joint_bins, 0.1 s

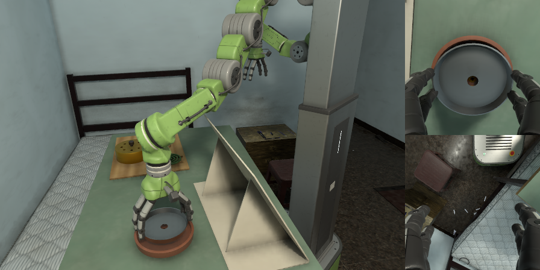R joints 8 -40 76 79 113 156 14, 388 -241 235, 0 0 -100, 0 100 0, 126, tips 18 -74 147, 18 74 147, -18 74 147, -18 -74 147. L joints 100 42 -9 48 150 99 -56, -10 727 57, 1 1 -100, 27 96 1, 116, tips 18 67 147, 18 -66 147, -18 -65 147, -18 67 147. Torso joints 803. Base. Camera -524 1078 554, 66 -65 -39, -71 -70 -3

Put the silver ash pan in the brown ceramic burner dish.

128 128 128 128 128 128 128 255 128 128 128 128 128 128 128 128 128 128 128 128 127 129 127 126 128 125 131 205 128 128 128 128 128 128 128 128 128 128 128 128 128 128 128 128
